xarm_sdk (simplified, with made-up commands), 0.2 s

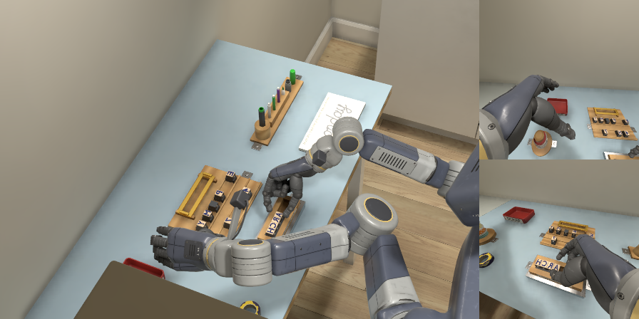R 533 -102 66, -8 58 -81, 99 14 0, 14, tips 16 27 124, 16 67 125, 7 45 66, -10 41 57, -22 41 52. L 559 174 291, 39 -51 -77, -87 -47 -13, 96, tips 15 12 123, 21 -106 124, 4 -106 125, -13 -107 122, -28 -104 102. Camera -46 810 1545, 38 -52 -77, -84 -53 -6
right.set_servo_cartesian([533.5, -102.2, 66.0, 180.0, -35.9, 98.0])
right.set_gripper_position(123)
right.move_thumb(15.8, 27.0, 124.4)
right.move_index(15.5, 67.2, 125.5)
right.move_middle(6.6, 44.6, 65.7)
right.move_ring(-9.8, 40.9, 57.3)
right.move_little(-21.9, 40.8, 52.2)
left.set_servo_cartesian([559.0, 173.7, 291.1, -170.7, -38.8, -67.4])
left.set_gripper_position(850)
left.move_thumb(15.0, 12.0, 123.1)
left.move_index(21.1, -105.6, 124.2)
left.move_middle(4.0, -106.2, 125.3)
left.move_ring(-12.6, -106.9, 121.5)
left.move_little(-28.2, -104.4, 102.2)

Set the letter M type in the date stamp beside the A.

right.set_servo_cartesian([547.2, -98.4, 79.8, 180.1, -35.9, 98.0])
right.set_gripper_position(139)
right.move_thumb(14.9, 25.6, 124.4)
right.move_index(15.5, 67.5, 125.5)
right.move_middle(6.6, 44.3, 70.7)
right.move_ring(-9.8, 40.4, 61.6)
right.move_little(-20.9, 39.3, 56.6)
left.set_servo_cartesian([558.9, 173.5, 290.9, -170.6, -38.8, -67.5])
